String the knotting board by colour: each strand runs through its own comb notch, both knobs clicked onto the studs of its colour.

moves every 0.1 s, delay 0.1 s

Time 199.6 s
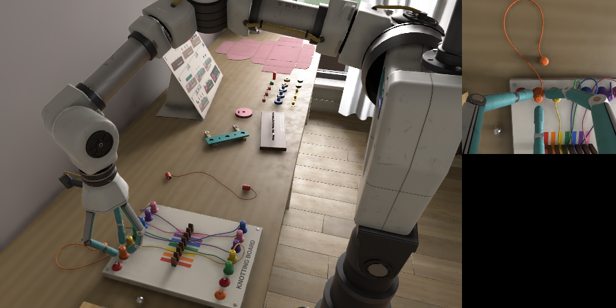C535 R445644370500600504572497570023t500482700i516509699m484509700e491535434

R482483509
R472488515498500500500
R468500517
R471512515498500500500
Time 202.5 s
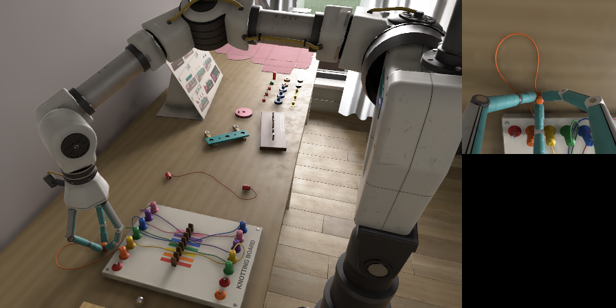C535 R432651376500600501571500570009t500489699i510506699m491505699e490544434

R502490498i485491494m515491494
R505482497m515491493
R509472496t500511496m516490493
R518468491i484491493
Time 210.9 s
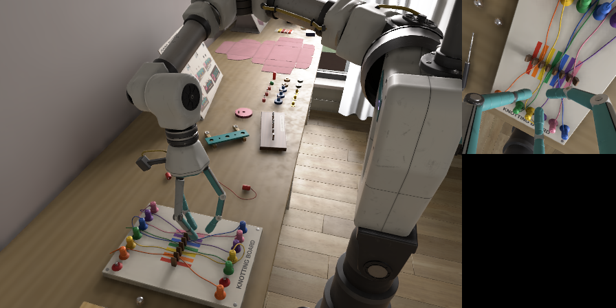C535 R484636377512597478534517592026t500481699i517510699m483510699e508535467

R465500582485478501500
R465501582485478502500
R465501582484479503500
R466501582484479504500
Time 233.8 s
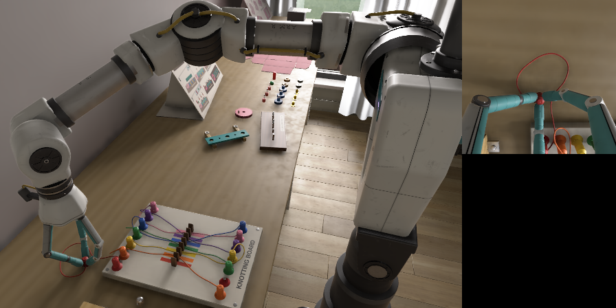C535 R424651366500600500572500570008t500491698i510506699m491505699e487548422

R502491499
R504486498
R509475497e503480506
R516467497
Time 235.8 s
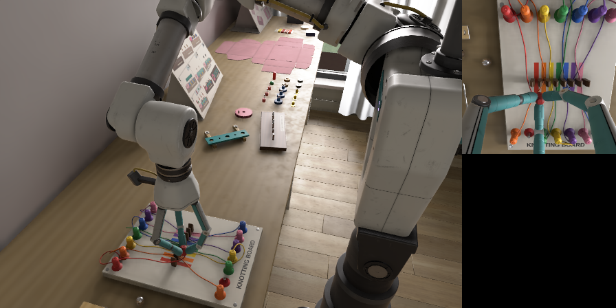C535 R478640366500600500572500570008t500491698i510506699m491505699e497520438

hold
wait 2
R501494500
R502489501
R504489504
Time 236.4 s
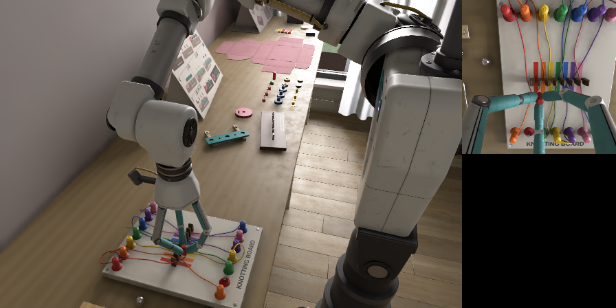C535 R479639366500600500572500570008t500491698i510506699m491505699e497520439

R505493507
R504497507
hold
hold
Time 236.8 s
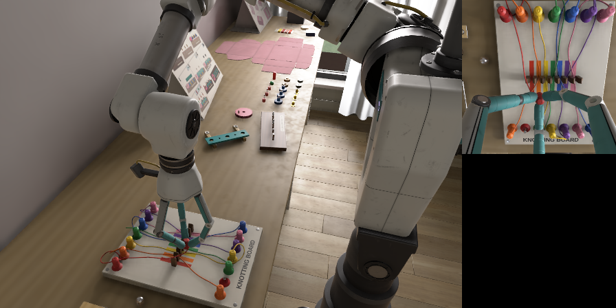C535 R480637368500600500572500570008t500491698i510506699m491505699e498518441

hold
hold
R501493500
R502488501
R503488504
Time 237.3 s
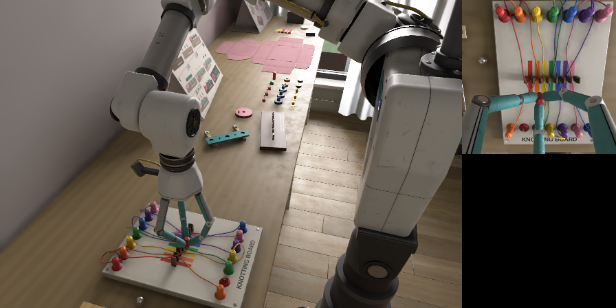C535 R480637369500600500572500570008t500491698i510506699m491505699e499518442

R503493507
R503502506
R502509504e500502502
R502509500e498503498
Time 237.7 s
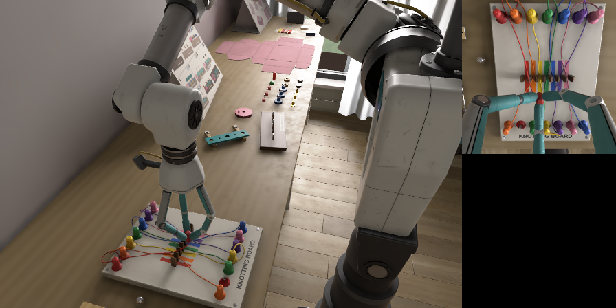C535 R480635371500600500571500570008t500491698i510506699m491505699e500517444

hold
hold
hold
hold
R502508497
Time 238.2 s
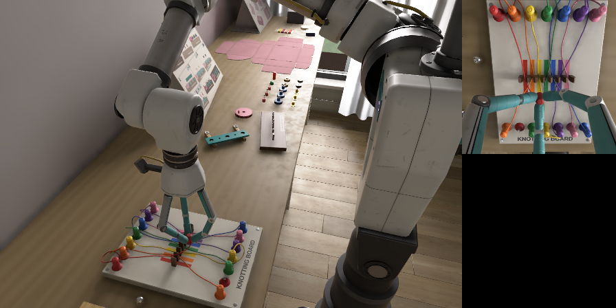C535 R481637371500600500572500570008t500491698i510506699m491505699e500517443

R504517494
R506524492
R508526489
R511520487
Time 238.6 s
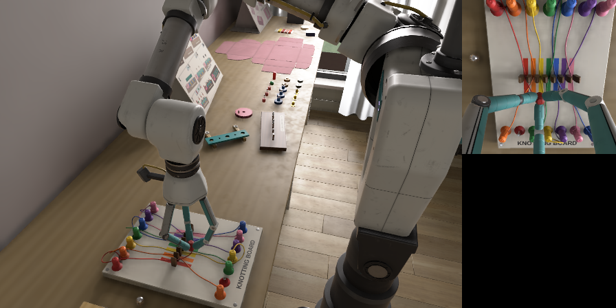C535 R482642369500600500572500570008t500491698i510506699m491505699e498519442

R513512485
R515503483
R517497481
R523492476501500500500
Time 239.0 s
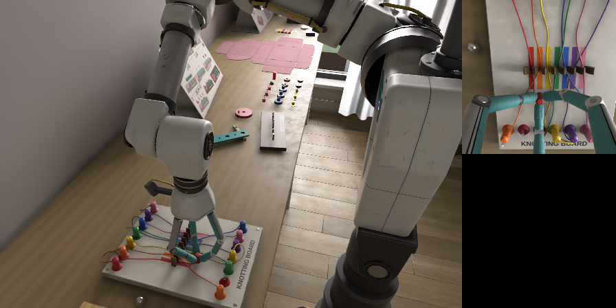C535 R486646365500600500572500570008t500491698i510506699m491505699e495522437

R530489472501500499500
R532490472e497489472
R530493476501500499500e497492475
R523496483501500499500e498494480
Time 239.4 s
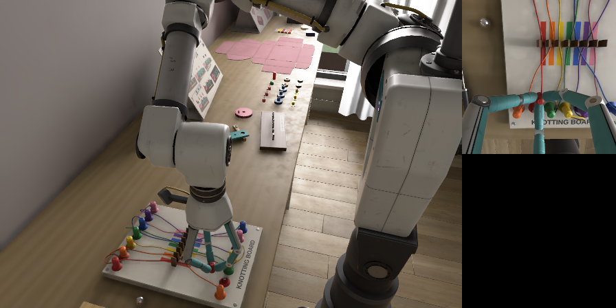C535 R495644357500600501571499570008t500491698i510506699m491505699e494519429

R517498489e498499488
R510499494501500499500
hold
R502500498
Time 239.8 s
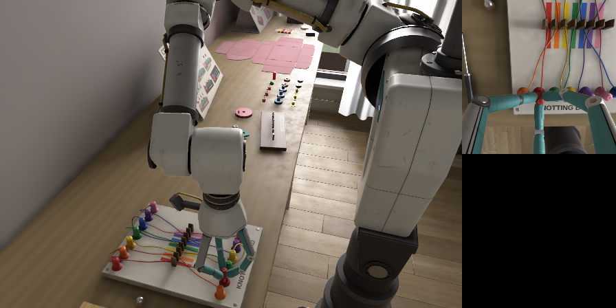C535 R500643354501600502572497570008t500491698i510506699m491505699e494518424

hold
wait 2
R500501499t500518493i477486489m523486488
R500502499t500522491i472483486m528483485
R500503499i471483485m529483484
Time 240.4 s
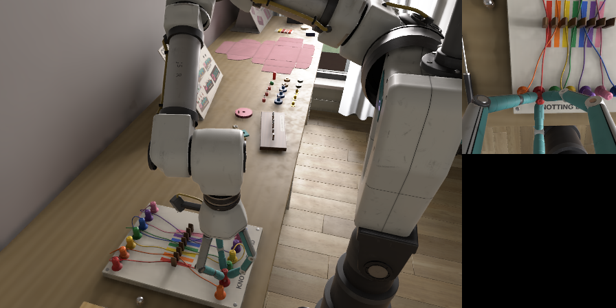C535 R500643354502600503572497570008t500491698i510506699m491505699e493518423

R501504499m529483485
R501505499t500522491
R501506499
R501507499
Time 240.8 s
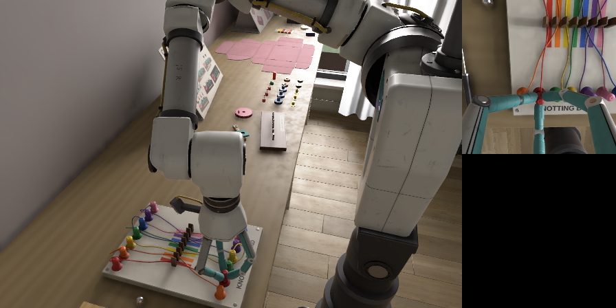C535 R500645354502600503572497570007t500491698i509506699m491505699e493519423

R501509500
R500511500
R500513500
R500514501
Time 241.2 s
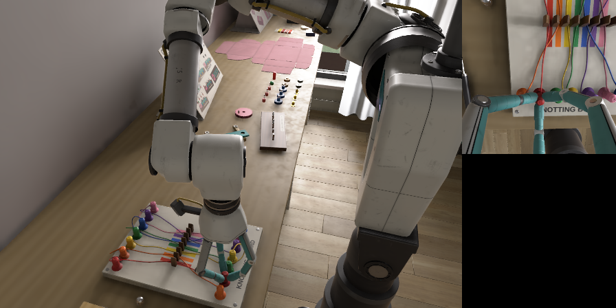C535 R500646354501600502572497570007t500492698i509507698m491505699e493520423

R501514500
R501514500
R501513500
R501508500
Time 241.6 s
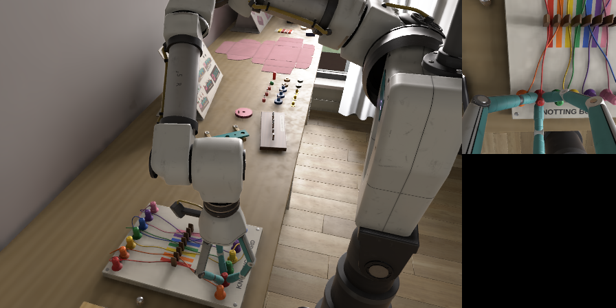C535 R500647354501600502572497570007t500492698i509507698m491505698e492521422

R502503499
R502500499
R502497499
hold
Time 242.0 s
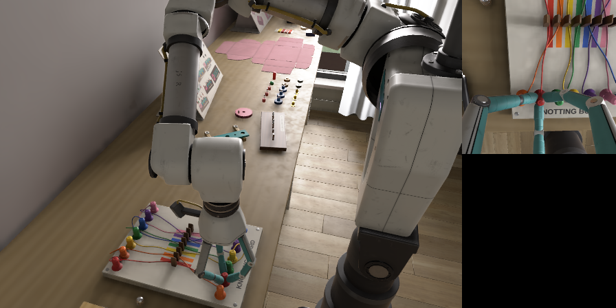C535 R500647354501600503572497570007t500492698i509507698m491505698e492521422

hold
hold
Rt500517493i478486490m523487490
R501500499t500506498i492495497m508496497
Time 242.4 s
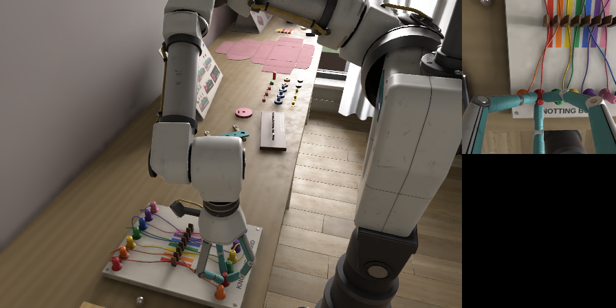C535 R500647354501600503572497570007t500491698i509507698m491505698e493520422

R501499499t500499500i501500500m499500500
R501498499t500499500i501501500m499501500
R501495499t500499500i501501500m499501500
R501491499t500501500i499500500m501500500
R500485500500500501500t500498500i502501500m498501500
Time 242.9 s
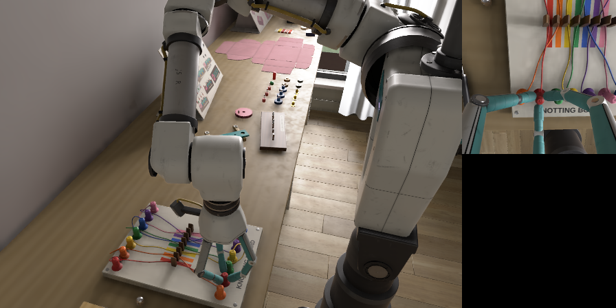C535 R500646354502600503572497570013t500488698i511508699m489506699e493520423

R498478502t500489500i508504500m492505500
R493469507499500501500t500483500i514507500m487508500
R487461513t500487501i511505501
R480457521m494504501e520478538
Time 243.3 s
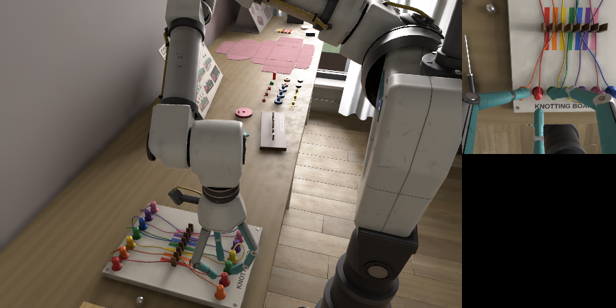C535 R499639355501600502572498570037t500474699i521513699m479512699e494516426

R476457526
R475461527
R476466526499500500500
R481474521
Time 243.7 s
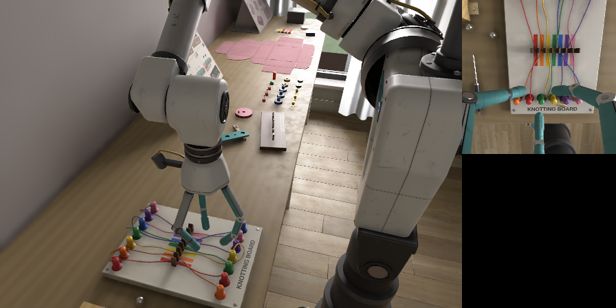C535 R491626363500600501572499570045t500471699i525515700m475515700e501510438

R486481515499500501500
R492489508
R496494503
hold
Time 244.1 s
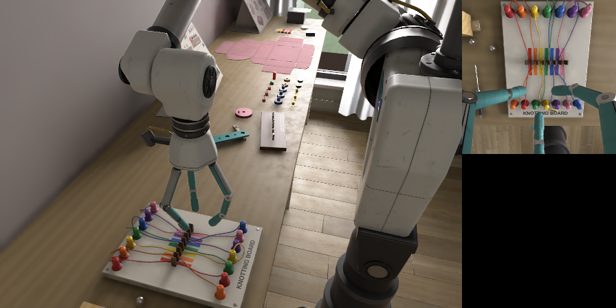C535 R486620368500600500572500570045t500471699i525515700m475515700e505508446

hold
hold
hold
hold
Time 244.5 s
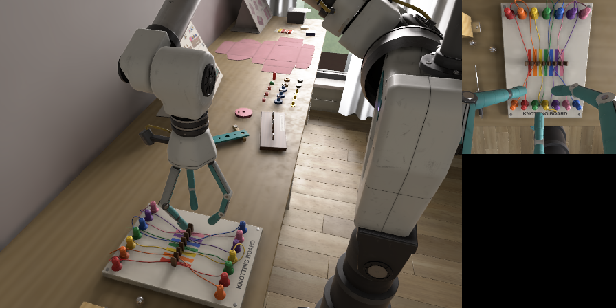C535 R486620369500600500572500570045t500471699i525515700m475515700e505508446

hold
hold
hold
hold
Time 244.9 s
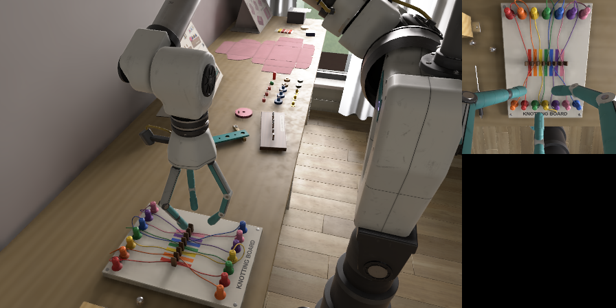C535 R486620369500600500572500570045t500471699i525515700m475515700e505508446

done
